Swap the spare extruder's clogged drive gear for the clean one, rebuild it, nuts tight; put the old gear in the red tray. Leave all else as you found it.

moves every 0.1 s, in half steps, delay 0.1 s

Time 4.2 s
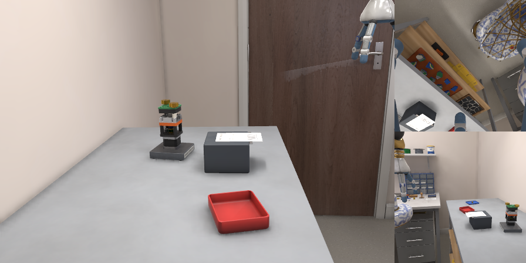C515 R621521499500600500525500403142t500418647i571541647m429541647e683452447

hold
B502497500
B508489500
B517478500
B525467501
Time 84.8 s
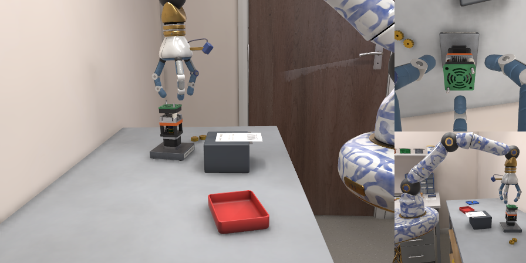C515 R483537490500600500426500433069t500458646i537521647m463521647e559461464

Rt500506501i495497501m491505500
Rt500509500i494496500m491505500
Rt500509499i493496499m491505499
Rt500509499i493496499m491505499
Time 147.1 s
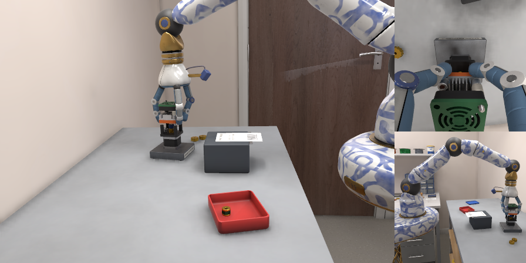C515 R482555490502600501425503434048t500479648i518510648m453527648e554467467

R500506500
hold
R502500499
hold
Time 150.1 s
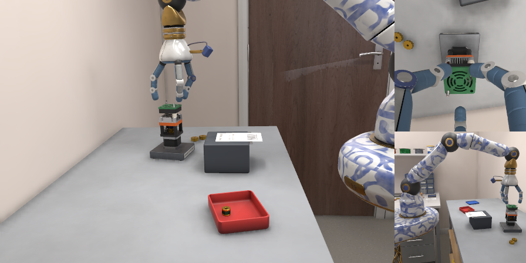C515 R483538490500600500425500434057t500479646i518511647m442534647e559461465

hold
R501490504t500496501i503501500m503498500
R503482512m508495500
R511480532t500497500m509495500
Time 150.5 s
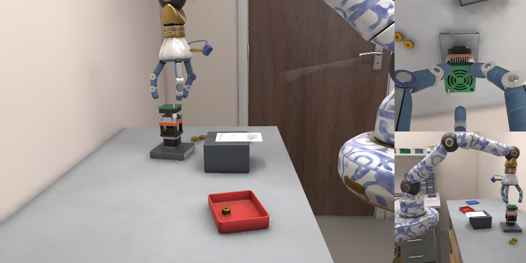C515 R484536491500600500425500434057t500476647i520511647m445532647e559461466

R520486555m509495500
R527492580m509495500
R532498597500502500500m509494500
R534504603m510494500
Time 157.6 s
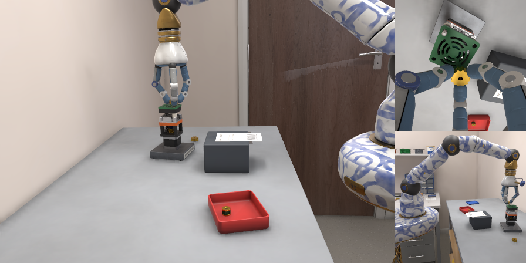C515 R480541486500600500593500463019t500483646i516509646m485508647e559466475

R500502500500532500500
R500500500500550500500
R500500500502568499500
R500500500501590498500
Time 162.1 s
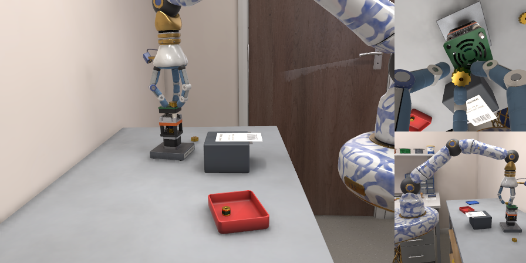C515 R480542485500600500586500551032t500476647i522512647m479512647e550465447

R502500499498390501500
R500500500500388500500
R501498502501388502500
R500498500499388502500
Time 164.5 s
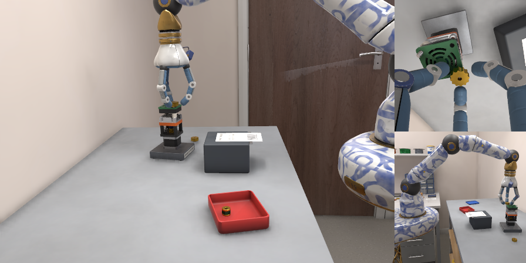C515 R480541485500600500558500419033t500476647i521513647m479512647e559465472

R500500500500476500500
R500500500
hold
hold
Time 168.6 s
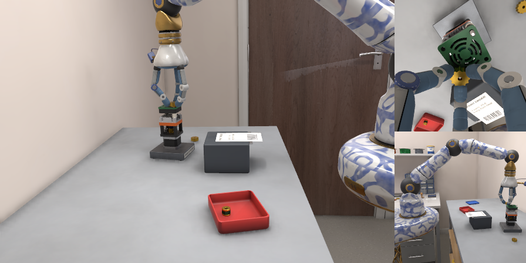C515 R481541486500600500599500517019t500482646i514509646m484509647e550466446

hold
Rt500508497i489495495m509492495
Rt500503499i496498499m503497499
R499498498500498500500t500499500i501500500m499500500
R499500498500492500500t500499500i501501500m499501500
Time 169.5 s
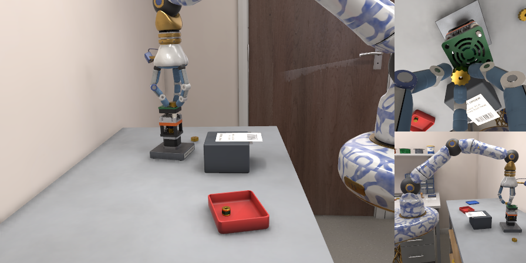C515 R481541486500600500594500535025t500479647i518511647m482510647e550465446

R500500500498410501500i503502500
R500498500498400501500
R501498502498392501500
R502500501500388500500
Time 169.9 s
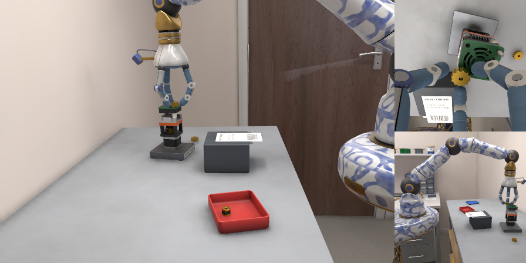C515 R480541486500600500542500591033t500476646i521513647m479512647e552464451

R502500499499388502500
R499500498499388502500i500499500
R500500500498388501500
R501500502500388500500
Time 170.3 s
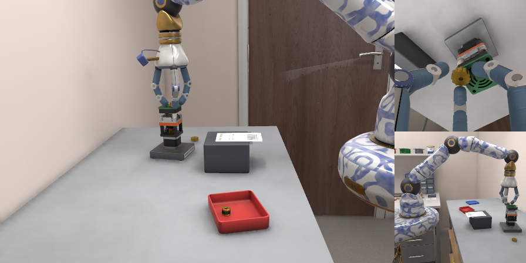C515 R481542485500600500461500592033t500476646i521512647m479512647e553463455

R501500502501388502500
R500498500499388502500
R500498500498388501500
R500500500500388500500
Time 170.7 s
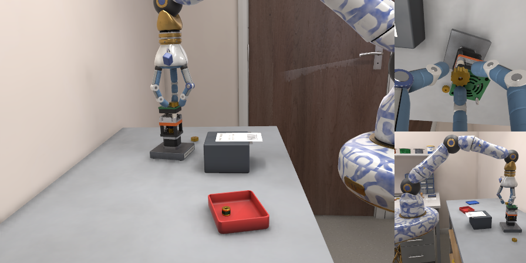C515 R481541486500600500406500533033t500476646i521512647m479512647e555463459

R502500499500388500500
R502500499498386501500
R500500500498388501500
R500500500499388502500
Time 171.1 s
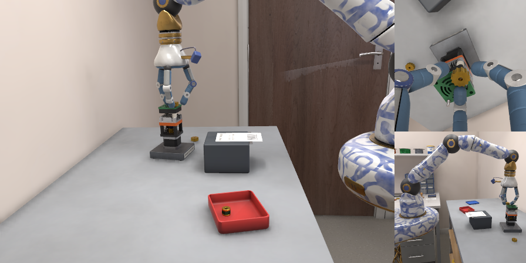C515 R481542486500600500408500461033t500476646i521512647m479512647e556463462

R500500500499388502500
R500498500501388502500
R500498500501388502500
R500500500500388500500
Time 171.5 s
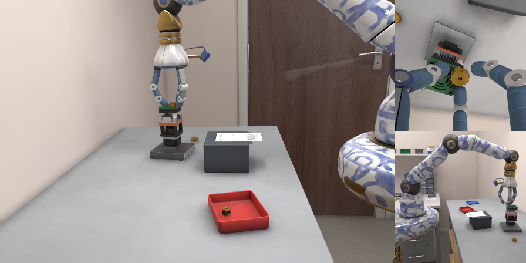C515 R481541485500600500476500403033t500476646i521512647m479512647e558463467

R501500502500388500500
R500500500499396502500
R502500499499410502500
R500500500500432500500
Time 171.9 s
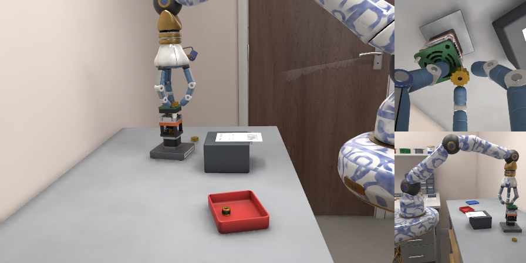C515 R481541486500600500550500413033t500476646i521512647m479512647e559465471

R500500500500454500500
R500500500500476500500
hold
hold
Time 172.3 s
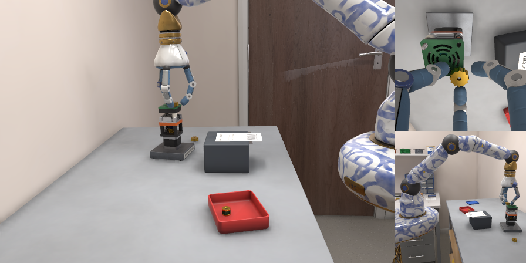C515 R481542486500600500567500426033t500476646i521512647m479512647e559465472

Rt500502500i497499500m503499500
Rt500505500i496498500m505498500
Ri495498500m505498500
R500498500500502500500t500505500i496497500m505497500
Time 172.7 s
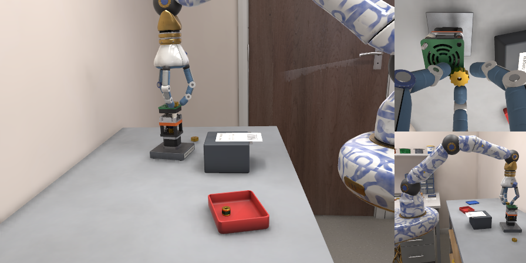C515 R481542486500600500567500426025t500480646i518510647m483510647e559465472

Rt500505500i496497500m505497500
R500500500500504500500t500499500i495497500m500499500
R500500500500512500500t500502499i497499499m504497498
R500500500500524500500t500507497i492496496m509494495
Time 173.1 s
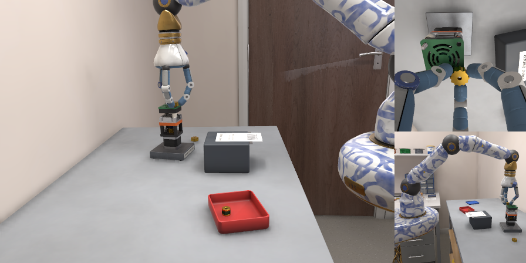C515 R481541485500600500565500424022t500480647i516509648m484510648e559465472

R500500500500540500500t500510496i490495494m511493494
R500500500500556500500
R500500500500574500500t500508497
R500498500501588498500i490495495
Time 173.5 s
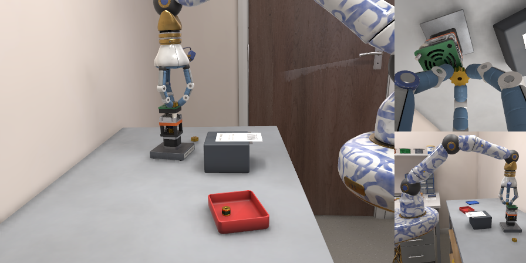C515 R481542485500600500528500404019t500482646i515508646m485509647e559464470

R500498500501600498500t500509496i488494494m512492494
R500500500499608498500t500510495i487493493m513491493
R502500499500610500500t500511495
R500498500502612499500m513490492e496496487
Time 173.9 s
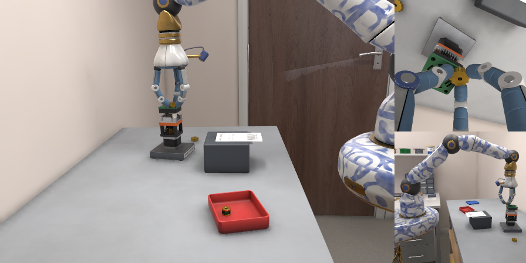C515 R481542485500600500454500411019t500482646i515508646m485510647e557463466

R500498500501612498500
R500500500499612498500
R502498499499612498500
R502498499501612498500
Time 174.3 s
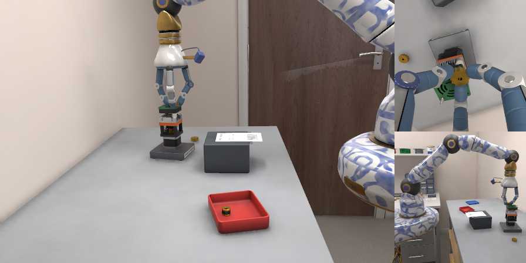C515 R480542486500600500403500475019t500482646i515509646m485509646e556463462

R502500499501610498500
R502498499502610499500
R502498499502612499500
R502500499500612500500
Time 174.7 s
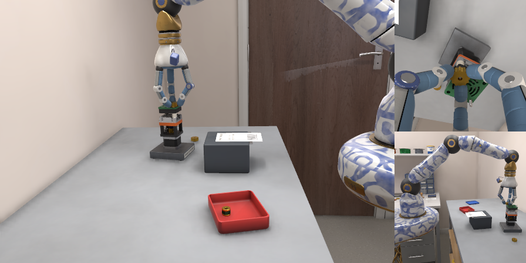C515 R481542486500600500416500554019t500482646i515509646m485509646e555463458

R502500499500610500500
R502498499499610498500
R501498498501612498500i486492492m512490493
R499498498501612498500
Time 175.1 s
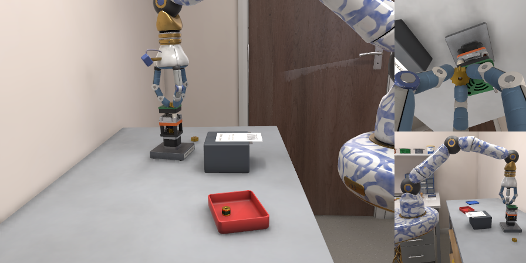C515 R481542486500600500482500598019t500482646i515509646m486510646e553463454

R501498498502612499500
R501500498500612500500
R501498498500612500500
R499498498499610498500
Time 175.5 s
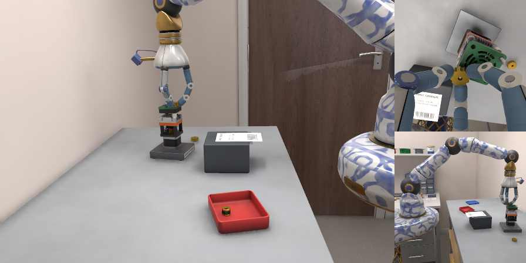C515 R481542486500600500560500580019t500482646i515508646m486509646e551464449

R499500498501600498500
R499498498502588499500
R499498498502568499500
R499498498500548500500
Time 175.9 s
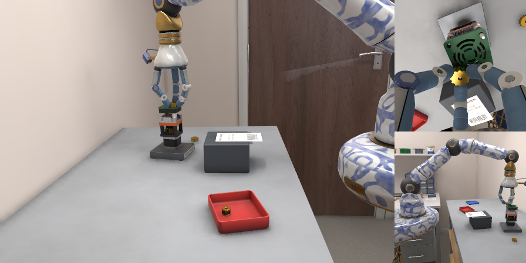C515 R481542486500600500596500527019t500482646i515508646m486509646e550466446

R499498498500524500500
hold
R499498498500500500500
hold
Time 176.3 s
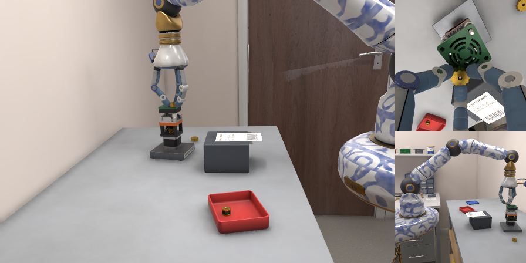C515 R481542486500600500599500516019t500482646i515508646m486509646e549466445

Rt500508496i489495494m509492495
Rt500503499i496498499m503497499
R499498498500496500500t500499500i501500500m499500500
R500498500500492500500t500499500i501500500m499501500
R500500500500486500500t500498500i501501500m498501500
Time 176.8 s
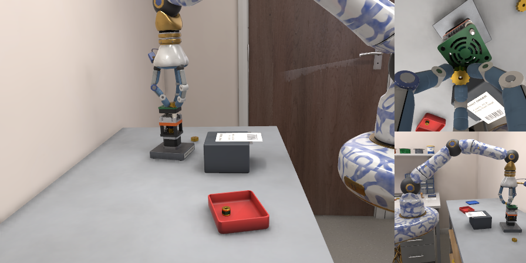C515 R481541485500600500598500518023t500481647i517510647m484510647e549466445

R500500500500468500500t500498500i501501500
R500500500500446500500t500496500i504502500m496502500
R500500500498426501500t500496500m496502500
R500500500498410501500
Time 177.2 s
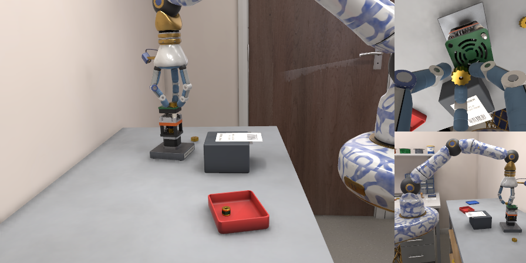C515 R481542485500600500585500553030t500477647i520511647m481512647e550465447

R501500502501398502500m498500500
R502500501501390502500
R502498499498388501500
R500500500498388501500
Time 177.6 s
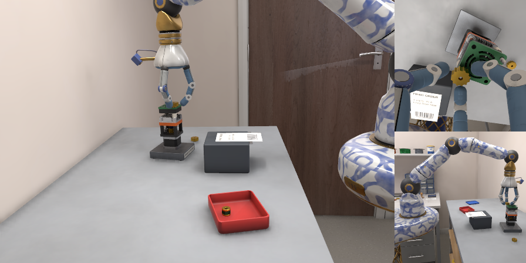C515 R481542485500600500522500597033t500476647i521512647m479512647e552464451

R500500500498388501500
R500498500500386500500
R500498500501386502500
R500500500499388502500
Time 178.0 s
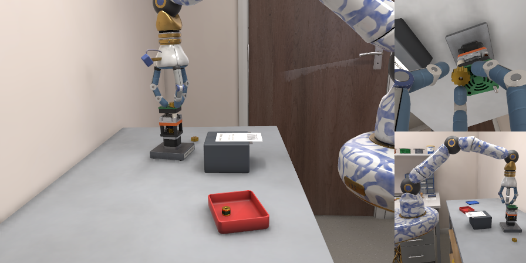C515 R481542485500600500442500582033t500476647i521512647m479512647e554463455

R500500500498388501500
R500500500498388501500
R500500500498386501500
R500498500500386500500
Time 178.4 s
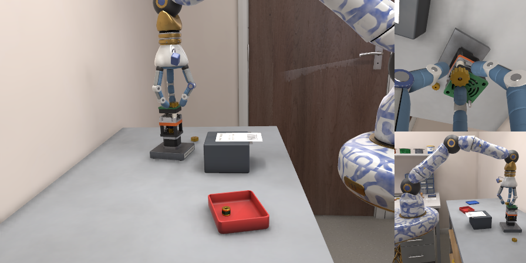C515 R481542485500600500401500512033t500476647i521512647m479512647e555463460

R500500500501388502500
R500500500499388502500
R502498501498388501500
R501500502500388500500
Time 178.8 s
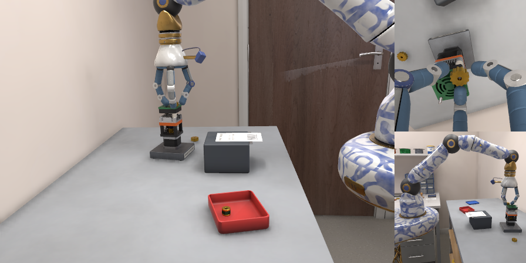C515 R481542486500600500424500435033t500476647i521512647m479512647e557463464

R500500500501386502500
R500500500499386502500
R500498500499388502500e508506527
R500500500501390502500
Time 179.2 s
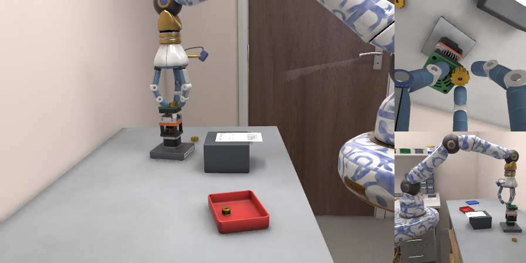C515 R480542486500600500498500400033t500476647i521512647m479512647e558464469

R502500499500398500500
R499500498500410500500
R500500500498430501500
R500500500499452502500
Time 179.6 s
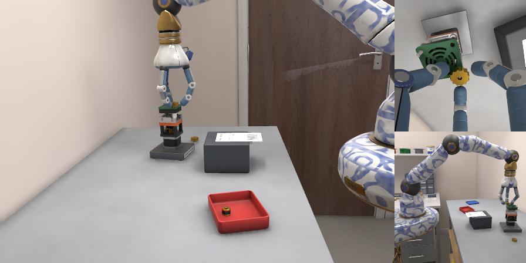C515 R481542485500600500560500420033t500476647i521512647m479512647e559465472

R501500502501476502500
R500498500500492500500
hold
R500500500
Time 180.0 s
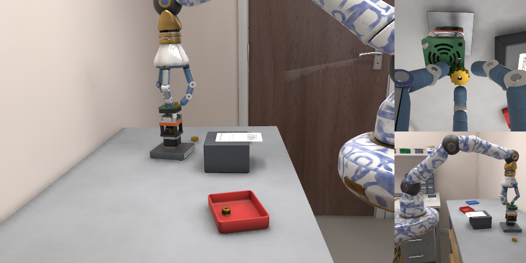C515 R481541486500600500569500427033t500476647i521512647m479512647e559465473

Rt500503500i496498500m503498500
Rt500505500i494497500m505497500
R500500500500502500500t500505500m505497500
Rt500505500i494497500m505497500
Rt500505500i494497499m505497499
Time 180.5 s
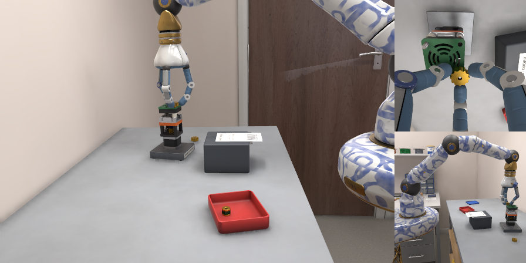C515 R481542486500600500568500427023t500480647i516509647m483510647e559466473

R500500500500502500500t500502499i496498498m504498498
R500500500500504500500t500506497i491495495m509495495
R500500500500512500500t500510495i487492492m514492492
R500500500500522500500t500511495i485492492m515491492
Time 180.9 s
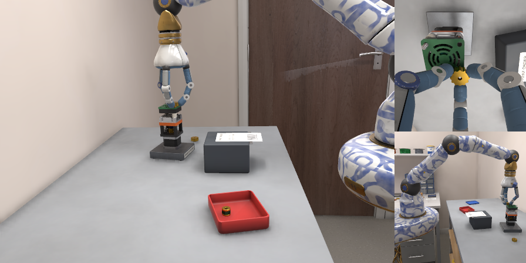C515 R481542486500600500566500425020t500482647i515508647m484509647e559465473

R500498500500540500500m514491492
R500498500502556499500
R500498500501574498500
R500498500499590498500
